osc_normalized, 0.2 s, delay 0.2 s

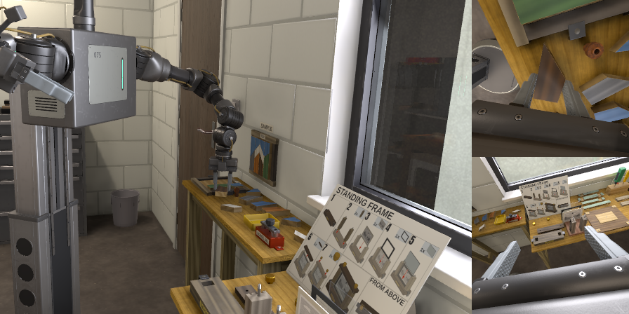R 349 -509 481, 75 44 -50, 54 -84 7, 110. L 375 445 55, 0 0 -100, 99 17 0, 44. Base. Camera 871 -1220 558, -25 94 -21, 96 27 5

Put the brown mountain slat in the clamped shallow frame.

[0.000, 0.000, 0.000, 0.000, 0.000, 0.000, -1.00, -0.066, 0.117, 0.058, 0.000, 0.000, -0.187, 0.37, 0.000, 0.000, 0.000]
